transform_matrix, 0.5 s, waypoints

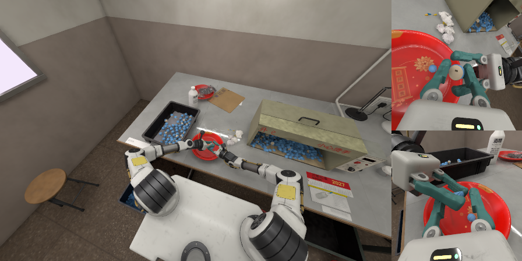R 498 81 870, 45 88 -17, 89 -41 22, 46. L 504 87 875, 55 -71 -44, -66 -69 30, 22. Camera 13 27 1676, 57 21 -80, 34 -94 0
right matrix: -0.119 0.886 0.447 0.498 0.250 -0.409 0.878 0.081 0.961 0.216 -0.172 0.870; gripper: 0.046
left matrix: 0.518 -0.655 0.550 0.504 -0.128 -0.695 -0.708 0.087 0.846 0.296 -0.444 0.875; gripper: 0.022

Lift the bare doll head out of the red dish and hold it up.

right matrix: -0.119 0.886 0.447 0.498 0.250 -0.409 0.877 0.081 0.961 0.216 -0.173 0.870; gripper: 0.000
left gripper: 0.000
